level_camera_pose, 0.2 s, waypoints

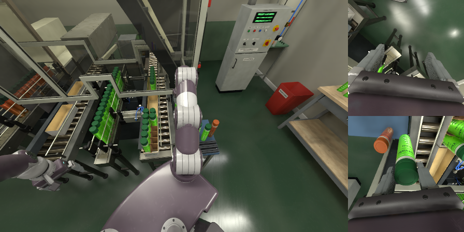R 35 657 676, -6 98 17, -94 0 -35, 51. L -483 598 104, 0 100 0, -71 0 -71, 94. Base. Head -45 52. Camera 1039, 0 79 61, 100 0 0
R509664419494598517406500465051 L379649276500600500429500429094 B500500500 E500500

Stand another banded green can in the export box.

R490660404490599514419500442041 L379650276500600500429500429094
